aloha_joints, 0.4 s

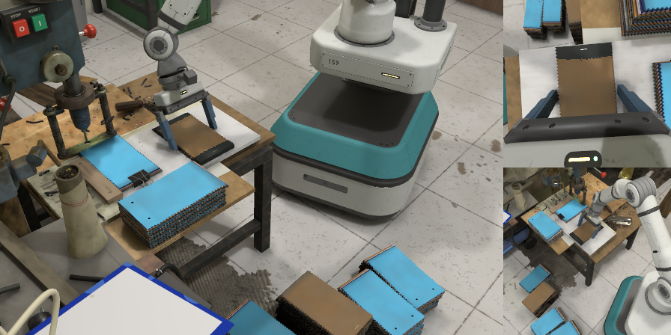R joints 35 50 94 34 47 -131, 567 -244 427, 15 39 -91, 94 -34 1, 110. Torso joints 113. Camera 1415 348 1183, -68 -35 -64, -46 89 0
[0.611, 0.879, 1.642, 0.587, 0.825, -2.280, 1.00, 0.113]

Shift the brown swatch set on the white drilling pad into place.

[0.610, 0.860, 1.646, 0.579, 0.836, -2.268, 1.00, 0.113]
